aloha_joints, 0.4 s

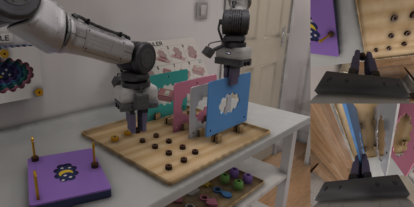R joints -18 47 -103 114 -29 -73 31, -165 -208 192, 0 0 -100, 98 -21 0, 4. L joints -13 34 -89 105 -12 -71 61, -54 117 121, 0 0 -100, -53 -85 0, 16. Torso joints 689. Base. Camera -508 675 400, 55 -78 -29, -81 -58 0
[-0.219, 0.589, -1.550, 1.834, -0.215, -1.247, 1.061, 0.17, -0.312, 0.825, -1.800, 1.994, -0.503, -1.279, 0.543, 0.04, 0.689, 0.000, 0.000, 0.000]

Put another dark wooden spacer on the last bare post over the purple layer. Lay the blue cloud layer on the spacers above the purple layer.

[-0.184, 0.831, -1.532, 1.932, -0.171, -1.102, 1.062, 0.00, -0.309, 0.644, -1.769, 2.020, -0.430, -1.454, 0.439, 0.00, 0.689, 0.000, 0.000, 0.000]
